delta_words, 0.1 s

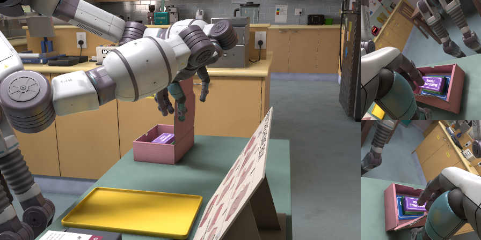R -26 314 1254, 11 98 19, -61 -8 79, 50, tips 22 22 153, 30 93 155, 6 93 154. L 40 312 1473, -1 97 -25, 92 11 39, 50, tips 21 -23 153, 30 -93 155, 6 -93 154. Base. Camera 1269, 0 26 97, 100 2 0

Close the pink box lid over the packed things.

R down 6 away 7 tipaway 1 cw 4 tipright 1 open 1t500500500i500500500m500500500 L left 4 down 6 near 7 tipnear 2 ccw 4 close 1t500500500i500500500m500500500 B500500500
